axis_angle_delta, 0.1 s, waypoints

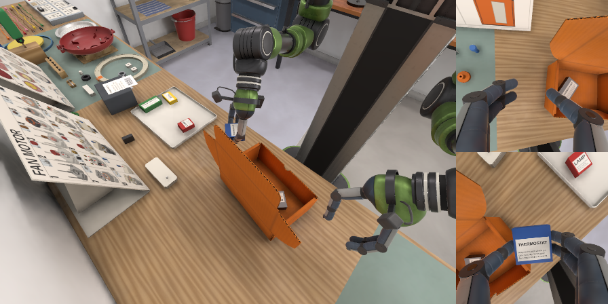R 444 -154 921, 13 -12 -98, -63 -78 2, 51, tips 0 -33 145, 12 35 147, -12 35 147. L 489 205 956, 41 -16 -90, -10 -99 13, 46, tips 0 32 145, 12 -31 147, -12 -32 147. Base. Camera 751 143 1391, -41 -43 -80, -74 68 1

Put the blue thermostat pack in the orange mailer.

right position: 1.8 7.6 -0.3; rotation: 0.22 -0.12 -0.97 3.2; gripper: 3.6; thumb: 0.0 1.6 -0.4; index: 0.0 -1.3 -0.2; middle: 0.0 -1.4 -0.2
left position: 0.1 0.0 0.0; rotation: 0.26 0.87 0.42 0.4; gripper: 4.6; thumb: 0.0 0.1 0.0; index: 0.0 0.0 0.0; middle: 0.0 0.0 0.0
base: 0.0 0.0 0.0
